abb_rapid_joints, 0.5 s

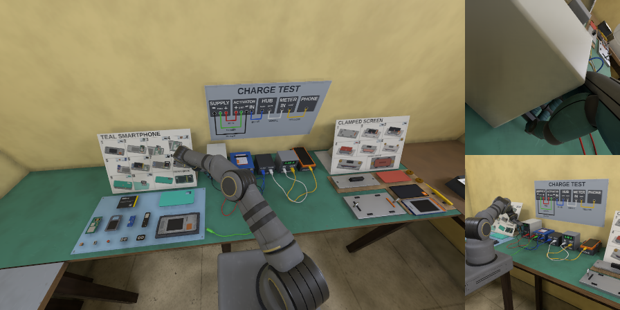R joints -20 68 35 48 -60 99 137, 528 206 48, 0 -1 -100, 3 -100 1, 6, tips 13 30 104, 21 48 105, 6 48 105. Torso joints 514. Base. Head -6 44. Camera 21 151 690, 72 -7 -70, -10 -99 0
MoveAbsJ [-20.1,68.3,34.9,47.7,-59.8,99.1,137.0], vmax, fine, tool0;
g_MoveTo 5.7;
Set_thumb [13.1,29.9,104.4];
Set_index [20.7,48.3,105.2];
Set_middle [5.6,48.1,104.8];
Set_torso [514.2];
Set_base [0.0,0.0,0.0];
Set_head [-5.8,44.1];

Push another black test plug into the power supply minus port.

MoveAbsJ [-22.4,72.4,33.9,38.8,-60.8,100.6,132.9], vmax, fine, tool0;
g_MoveTo 0.0;
Set_thumb [16.8,55.8,92.3];
Set_index [17.7,35.5,99.9];
Set_middle [3.9,36.0,98.8];
Set_base [-0.1,0.0,0.0];
